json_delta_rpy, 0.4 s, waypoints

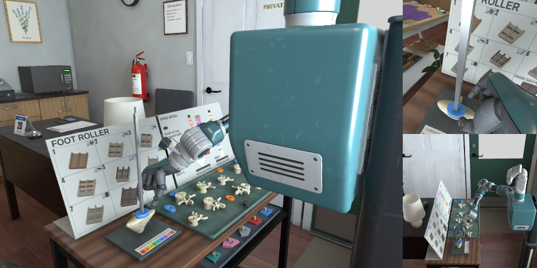R 499 -45 115, 0 44 -90, 100 1 0, 26, tips 14 18 124, 15 74 125, 7 45 64, -10 42 57, -22 41 52. Base. Camera -109 437 522, 62 -74 -27, -77 -64 -1

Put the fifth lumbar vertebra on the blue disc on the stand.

{"arm": {"position": {"x": 1.7, "y": -151.0, "z": 13.8}, "rotation": {"roll": 0.1, "pitch": 0.1, "yaw": -15.9}, "grip": 0.39, "thumb": {"thumb_x": 0.0, "thumb_y": -7.5, "thumb_z": -0.1}, "index": {"index_x": 0.0, "index_y": 8.4, "index_z": 0.0}, "middle": {"middle_x": -1.0, "middle_y": -1.3, "middle_z": 8.9}, "ring": {"ring_x": 0.1, "ring_y": -1.7, "ring_z": 7.4}, "little": {"little_x": 0.6, "little_y": -1.4, "little_z": 5.9}}, "base": {"forward": -0.1, "left": 0.0, "turn_left": 0.0}}
